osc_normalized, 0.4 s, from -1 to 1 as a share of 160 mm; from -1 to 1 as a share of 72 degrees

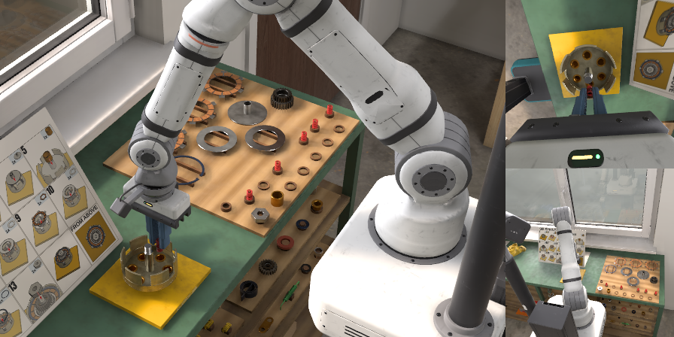R 470 178 88, 0 0 -100, 100 0 0, 11. Base. Camera -191 1011 1192, 37 -65 -66, -86 -51 2

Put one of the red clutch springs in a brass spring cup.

[0.001, 0.000, -0.123, 0.000, 0.000, 0.000, 0.87, 0.000, 0.000, 0.000]
